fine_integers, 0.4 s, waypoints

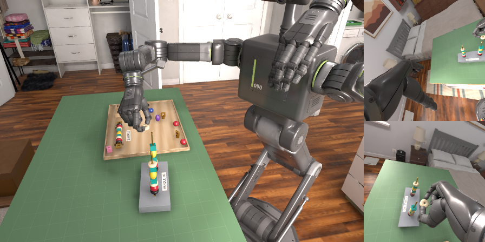R 525 -133 200, -18 25 -95, 82 58 0, 11, tips 17 28 107, 18 64 108, 6 44 68, -10 41 60, -22 40 55. L 363 218 439, 0 0 -100, -100 0 0, 96, tips 15 12 123, 21 -106 124, 4 -106 125, -13 -107 122, -28 -104 102. Base. Camera 887 484 643, -55 -66 -51, -77 64 0
52472,-13280,20031,-13112,-25400,-2096,1104,1729,2777,10688,1752,6410,10809,615,4351,6750,-978,4146,5966,-2174,3994,5452,36313,21811,43863,22210,-22187,-56,9600,1506,1200,12308,2108,-10565,12424,399,-10619,12530,-1253,-10689,12154,-2812,-10437,10222,0,0,0

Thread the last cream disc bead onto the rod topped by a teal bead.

51140,-11492,19239,-13103,-25407,-2086,807,1718,2898,10589,1787,6009,10631,615,4350,6761,-989,4231,5907,-2143,3993,5466,36292,21851,43861,22205,-22185,-53,9600,1506,1200,12308,2108,-10565,12424,399,-10619,12530,-1253,-10689,12154,-2812,-10437,10222,0,0,4
